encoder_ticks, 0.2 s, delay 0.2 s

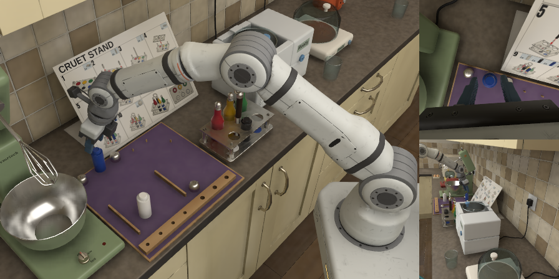R joints 18 50 71 -3 39 7, 766 -231 117, 31 -14 -94, -38 -93 1, 43. Torso joints 580. Base. Camera 449 650 1011, 0 -71 -70, -100 -1 1
2247,2616,2857,2012,2493,2123,43,580,0,0,2048

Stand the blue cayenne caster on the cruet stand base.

2249,2622,2857,2018,2487,2116,46,580,0,0,2048
